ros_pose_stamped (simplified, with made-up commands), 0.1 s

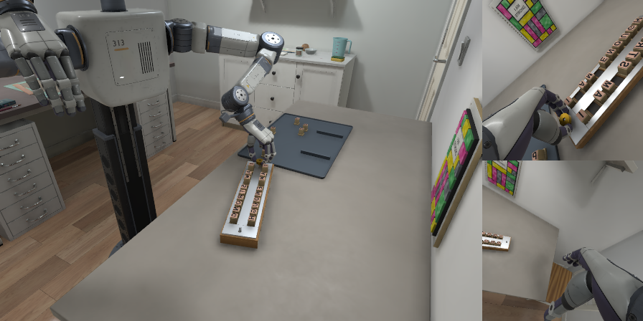R 469 -328 1261, 0 0 -100, 100 0 0, 96, tips 15 -12 123, 21 106 124, 4 106 125, -13 107 122, -28 104 102. L 478 214 913, 0 0 -100, -96 -27 0, 20, tips 16 -29 124, 24 -64 125, 6 -65 125, -10 -39 60, -21 -40 54. Base. Camera 1046 -487 1434, -59 63 -50, 73 69 1
right_pose: {position: {x: 0.4693, y: -0.3279, z: 1.2614}, orientation: {x: -0.707, y: -0.707, z: 0.000, w: 0.000}}
right_gripper: {position: 0.0960}
right_thumb: {thumb_x: 0.0149, thumb_y: -0.0120, thumb_z: 0.1231}
right_index: {index_x: 0.0211, index_y: 0.1056, index_z: 0.1242}
right_middle: {middle_x: 0.0039, middle_y: 0.1063, middle_z: 0.1253}
right_ring: {ring_x: -0.0125, ring_y: 0.1067, ring_z: 0.1216}
right_little: {little_x: -0.0281, little_y: 0.1044, little_z: 0.1022}
left_pose: {position: {x: 0.4778, y: 0.2139, z: 0.9132}, orientation: {x: 0.796, y: -0.606, z: 0.000, w: 0.001}}
left_gripper: {position: 0.0203}
left_thumb: {thumb_x: 0.0163, thumb_y: -0.0289, thumb_z: 0.1242}
left_index: {index_x: 0.0238, index_y: -0.0636, index_z: 0.1254}
left_middle: {middle_x: 0.0060, middle_y: -0.0649, middle_z: 0.1252}
left_ring: {ring_x: -0.0096, ring_y: -0.0394, ring_z: 0.0597}
left_little: {little_x: -0.0215, little_y: -0.0396, little_z: 0.0542}
base: {forward: 0.0000, left: 0.0000, turn_left: 0.000}

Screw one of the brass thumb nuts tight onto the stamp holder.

left_pose: {position: {x: 0.4776, y: 0.2145, z: 0.9134}, orientation: {x: 0.835, y: -0.551, z: 0.001, w: 0.001}}
left_gripper: {position: 0.0255}
left_thumb: {thumb_x: 0.0163, thumb_y: -0.0265, thumb_z: 0.1241}
left_index: {index_x: 0.0238, index_y: -0.0676, index_z: 0.1254}
left_middle: {middle_x: 0.0060, middle_y: -0.0690, middle_z: 0.1252}
left_ring: {ring_x: -0.0099, ring_y: -0.0397, ring_z: 0.0595}
left_little: {little_x: -0.0212, little_y: -0.0396, little_z: 0.0549}
base: {forward: 0.0000, left: -0.0001, turn_left: 0.000}
